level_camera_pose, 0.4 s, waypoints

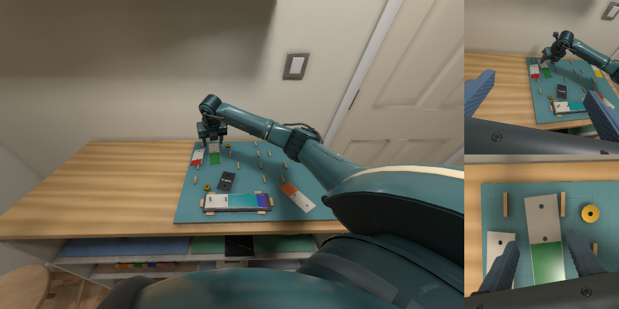R -84 397 555, -7 93 36, 97 -1 24, 58. L -276 45 117, 25 41 88, 97 -3 -26, 110. Base. Head -31 40. Camera 467, 0 64 77, 100 0 0
R479599389493593536597499524058 L431511279525541588597497474110 B500500500 E500500

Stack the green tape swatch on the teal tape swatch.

R478602393496592538599498515058 E501500
